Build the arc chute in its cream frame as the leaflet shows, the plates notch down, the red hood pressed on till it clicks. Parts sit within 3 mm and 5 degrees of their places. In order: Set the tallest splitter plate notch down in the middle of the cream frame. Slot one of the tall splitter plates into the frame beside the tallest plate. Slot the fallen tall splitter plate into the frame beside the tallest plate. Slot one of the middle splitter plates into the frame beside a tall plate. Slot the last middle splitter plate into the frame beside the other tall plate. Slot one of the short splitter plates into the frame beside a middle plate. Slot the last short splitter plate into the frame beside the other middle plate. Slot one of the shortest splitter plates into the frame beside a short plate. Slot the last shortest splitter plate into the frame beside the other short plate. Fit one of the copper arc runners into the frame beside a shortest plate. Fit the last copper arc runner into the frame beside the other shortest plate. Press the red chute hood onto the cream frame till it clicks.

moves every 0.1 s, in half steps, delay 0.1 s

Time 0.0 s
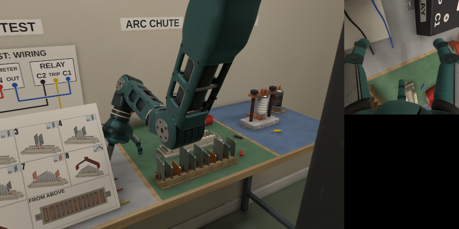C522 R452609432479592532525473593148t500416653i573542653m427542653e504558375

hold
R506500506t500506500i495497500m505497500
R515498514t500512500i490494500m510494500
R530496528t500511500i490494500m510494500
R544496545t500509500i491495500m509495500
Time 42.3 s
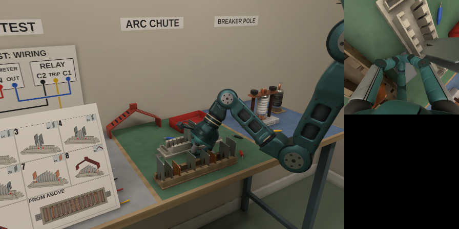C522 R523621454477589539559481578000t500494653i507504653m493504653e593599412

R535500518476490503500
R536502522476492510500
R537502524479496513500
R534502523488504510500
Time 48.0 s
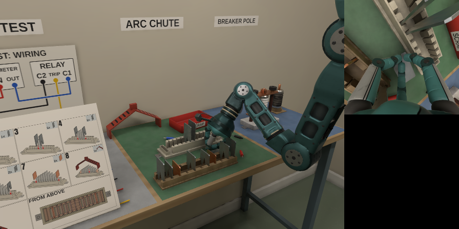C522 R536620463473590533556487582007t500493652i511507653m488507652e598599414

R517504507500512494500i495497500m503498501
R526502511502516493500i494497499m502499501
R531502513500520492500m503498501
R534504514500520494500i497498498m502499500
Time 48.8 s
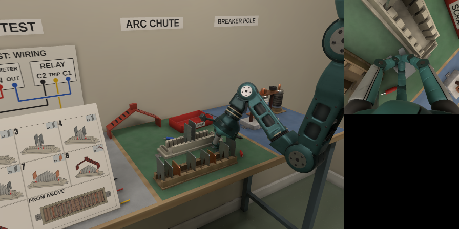C522 R546621467486591539570481569000t500493653i507504654m493504652e600600412

R522502510498508501500t500505497
R513496507497506503500
R508488504495506504500t500504497i494496496m502499498
R506484505488508510500t500495499i502501498m495503500
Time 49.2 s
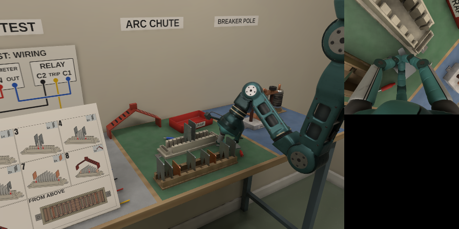C522 R551621469488591539574482565000t500493653i507504654m493504652e601600412

R504484505483512514500t500479501i517510500m482510501
R506486505480514515500t500469500i526515500m474515501
R506488505478514515500t500473500i524514500m477513501
R508490504478512517500m486508500
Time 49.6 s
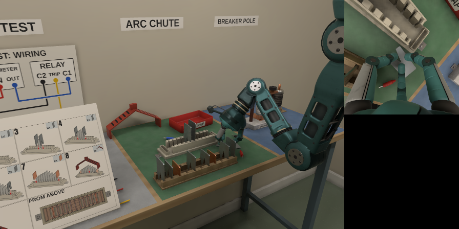C522 R552617470483594530580495560031t500475654i519511653m479512653e601600415

R506488505480512517500
R508488504480512515500
R508490504478512515500t500501500m500500499
R508492504478510515500t500501500
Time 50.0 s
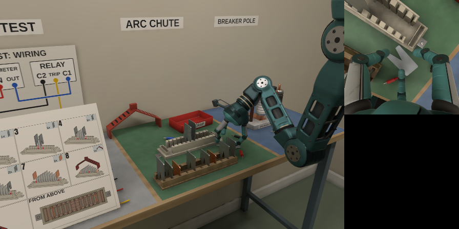C522 R553615470474595517584514552063t500460653i534519653m465520653e602599418

R508492504478510515500
R509490501477510514500
R509492501477510514500
R508496500477510514500
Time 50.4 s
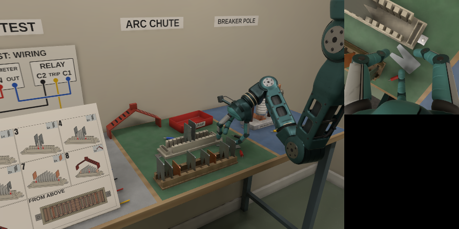C522 R554613470464593504585531542062t500461653i534520653m466520652e603599420

R508500500477510514500
R508502500480508510500
R506502500482506508500
R504504499485506507500
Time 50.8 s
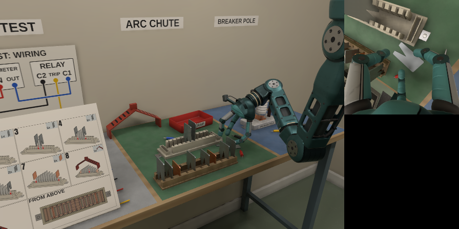C522 R556613470455589492584545530062t500461653i534520653m466520652e605599422

R502504499491504505500
R502504499496502501500
R500500500
hold
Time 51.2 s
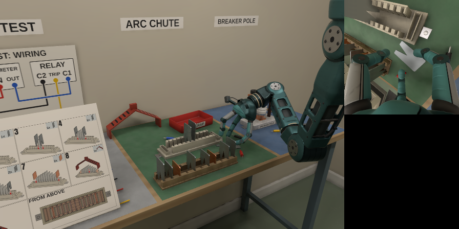C522 R556613470452587486583550524062t500461653i534520653m466520652e605599422

hold
hold
R504506501500506500500
R508512500500510500500
R506518498
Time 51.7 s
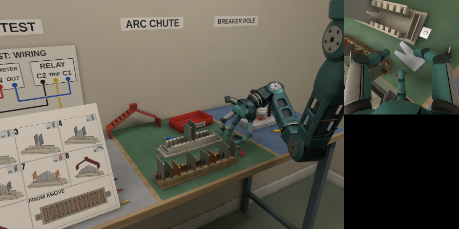C522 R557613470452587487584550522062t500461653i534520653m466520652e605599421

R497520499
R494520500
R494516500
R496512499
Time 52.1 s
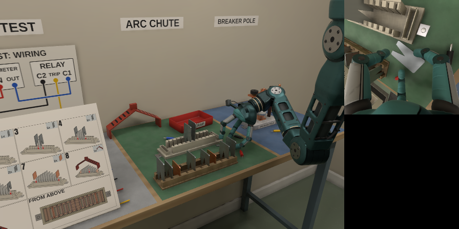C522 R557617470451587489584550520062t500461653i534520653m466520652e606599418

R497510499
R497506499
hold
Rm500500501
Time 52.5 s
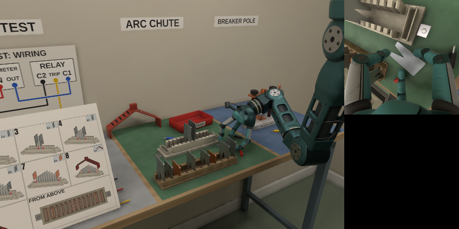C522 R556619470451587489584550520062t500461653i534520652m466520652e606599418

Rt500503500i498499501m501499501
Rt500509500i493496501m506496501
Rt500513500i490494500m510494500
Rt500511500i489494500m510494500
Rt500506500i499500500m505497500
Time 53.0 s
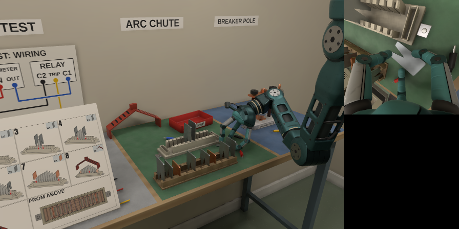C522 R556619470452587489584550520049t500469653i529517653m471517653e606599418

Rt500501499i496498498m504498498
Rt500503498i491495496m508495496
Rt500507496i486492494m513492494
Rt500508497i484491494m515491494
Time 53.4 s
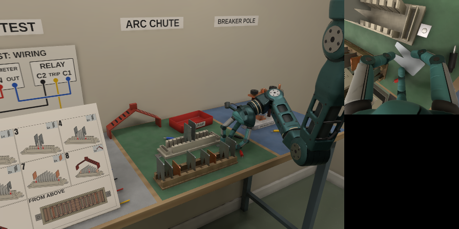C522 R556619470451587489584550520043t500475652i528516653m472516653e606599418

hold
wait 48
R500500500
R500496500
R500490500
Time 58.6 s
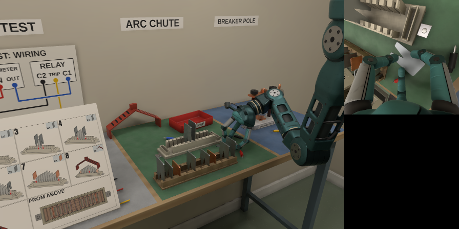C522 R556619470451587489584550520038t500483649i528516653m472516653e606599418

R504482501
R509480501
R509486501
hold
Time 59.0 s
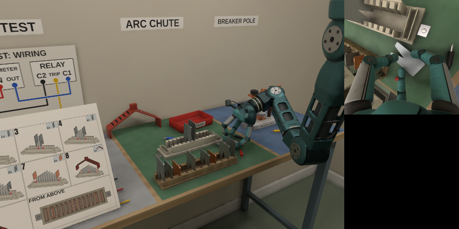C522 R557617470452587489584550520038t500483649i528516653m472516653e606599419

R500498500
hold
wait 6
R500498500
R500490500e500492500
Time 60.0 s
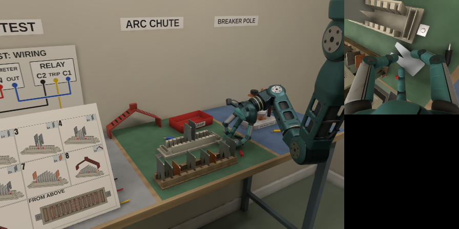C522 R557616470451587489584550520038t500483649i528516653m472516653e606599419

R500476500e499476498
R500460500e500462500
R500448500e501456502
R500446500e501456502
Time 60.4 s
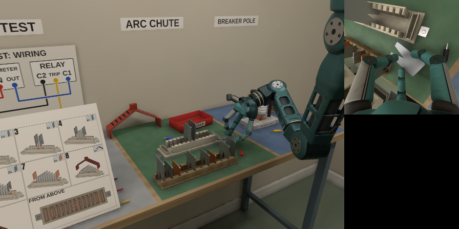C522 R557610470451587489584550520038t500483649i528516653m472516653e606595419

R500452500e500456500
R500456500e500456500
R500456500e499456498
R500464500e501456496
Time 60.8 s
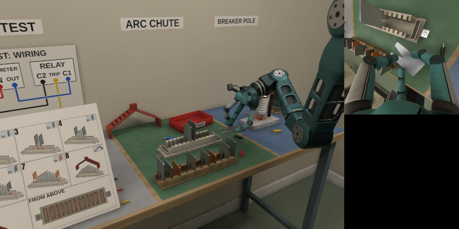C522 R557599470451587489584550520038t500483649i528516653m472516653e606585420

R500480500e500470494
hold
hold
hold
